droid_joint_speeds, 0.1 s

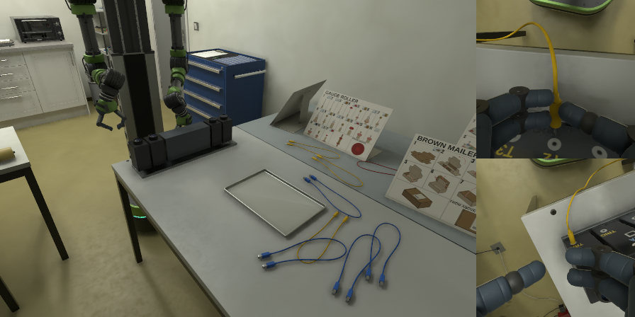R joints -6 -9 113 -33 -104 -84, 411 -228 907, 9 13 -99, 10 98 14, 19, tips 0 -18 130, 12 17 130, -12 18 130. L joints -27 -7 86 -27 -93 -53, 378 111 759, 10 -16 -98, -11 98 -17, 4, tips 0 11 129, 12 -10 131, -12 -10 131. Torso joints 731. Base. Camera 1729 -345 1479, -73 45 -51, 50 86 3

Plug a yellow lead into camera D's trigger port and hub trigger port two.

[0.00, 0.00, 0.00, 0.00, 0.00, 0.00, 0.85, 0.000, 0.000, 0.000, 0.000, 0.000, 0.000, 0.000, 0.000, 0.000, 0.05, 0.05, -0.04, -0.01, 0.01, -0.05, 1.00, 0.000, 0.000, 0.000, 0.000, 0.000, 0.000, 0.000, 0.000, 0.000, 0.000, 0.000, 0.000, 0.00]
